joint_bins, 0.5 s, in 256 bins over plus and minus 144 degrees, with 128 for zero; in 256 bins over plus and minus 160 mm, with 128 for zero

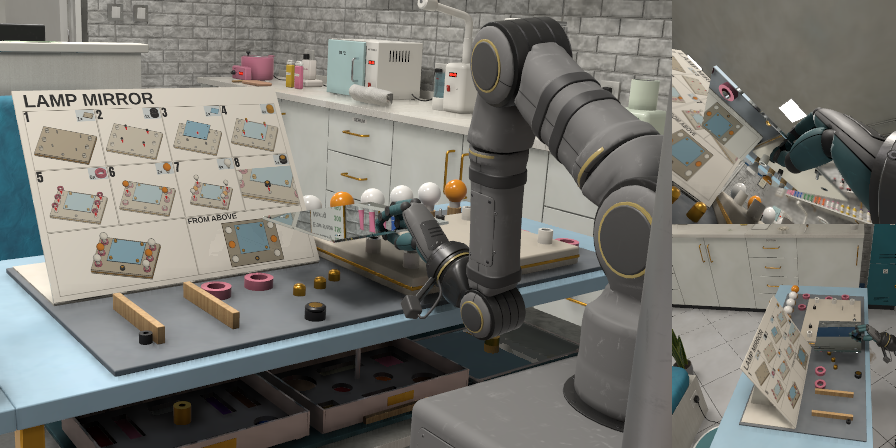R joints 6 52 -8 123 -10 -111 8, 544 -57 952, 98 3 -21, 21 1 98, 0, tips 13 32 104, 14 42 104, 5 39 55. Torso joints 537. Base. Camera -365 647 1234, 80 -55 -24, -56 -83 4

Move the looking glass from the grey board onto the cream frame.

134 132 124 121 123 129 134 0 128 128 128 128 128 128 128 128 128 128 128 128 128
